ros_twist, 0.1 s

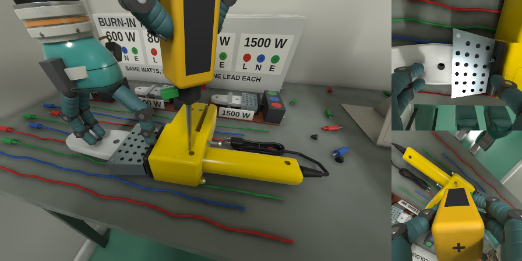R 341 63 239, -1 2 -100, -69 73 2, 35, tips 0 -25 144, 12 27 146, -12 27 146. L 350 195 70, 1 -8 -100, 5 -100 8, 91, tips 0 56 145, 12 -53 147, -12 -53 147. Base. Head 14 40. Camera 190 20 245, 75 18 -64, 23 -97 0

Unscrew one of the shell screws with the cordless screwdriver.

right_twist: {linear: {x: 0.005, y: -0.001, z: 0.004}, angular: {x: 0.00, y: 0.00, z: 0.00}}
right_gripper: {position: 0.020}
right_thumb: {thumb_x: 0.000, thumb_y: 0.000, thumb_z: 0.000}
right_index: {index_x: 0.000, index_y: 0.000, index_z: 0.000}
right_middle: {middle_x: 0.000, middle_y: 0.000, middle_z: 0.000}
left_twist: {linear: {x: 0.000, y: 0.000, z: 0.000}, angular: {x: 0.00, y: 0.00, z: 0.00}}
left_gripper: {position: 0.089}
left_thumb: {thumb_x: 0.000, thumb_y: 0.000, thumb_z: 0.000}
left_index: {index_x: 0.000, index_y: 0.000, index_z: 0.000}
left_middle: {middle_x: 0.000, middle_y: 0.000, middle_z: 0.000}
cmd_vel: {linear: {x: 0.000, y: 0.000}, angular: {z: 0.00}}
head: {pan: 0.00, tilt: 0.00}
